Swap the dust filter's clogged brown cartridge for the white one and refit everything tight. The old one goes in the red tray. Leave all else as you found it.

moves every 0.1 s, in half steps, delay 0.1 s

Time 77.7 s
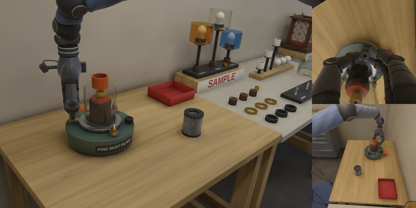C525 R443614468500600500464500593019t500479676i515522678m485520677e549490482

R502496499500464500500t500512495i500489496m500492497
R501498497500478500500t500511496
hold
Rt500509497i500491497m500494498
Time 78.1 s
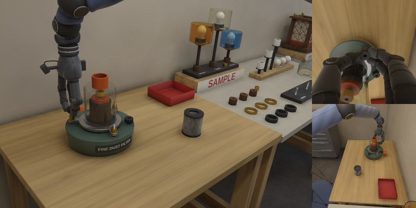C525 R443614468500600500448500586018t500480675i515521678m485520677e549488480

Rt500507498i500492498m500496499
R501496497
R501486497
R501476497
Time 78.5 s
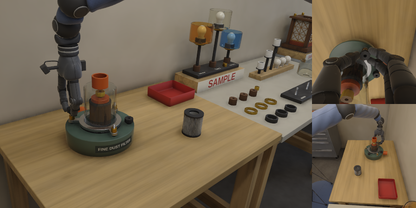C525 R443613468500600500449500586019t500479676i515521678m485520677e549487480

R502474499500504500500
R501478504500512500500
R494482514500530500500
R488486523500550500500
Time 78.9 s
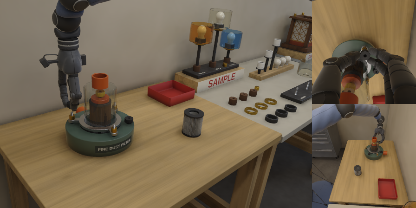C525 R442608470500600500459500591019t500479676i515521678m485520677e550486481

R493492530500564500500t500508497i500492497m500495498
R498498532502570499500t500510496i500491497m500494498
R504504534502570499500t500511496i500490497m500493498
R512514532502570499500t500512495i500489496
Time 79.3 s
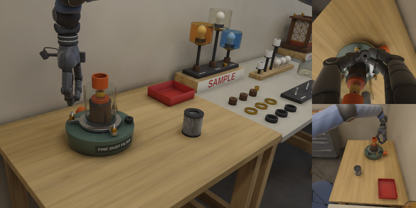C525 R441608477500600500508500600019t500479676i515521678m485520677e550492485

R517528528502566499500m500492497
R518542524500560500500
R515550514500540500500
R509548508502520499500
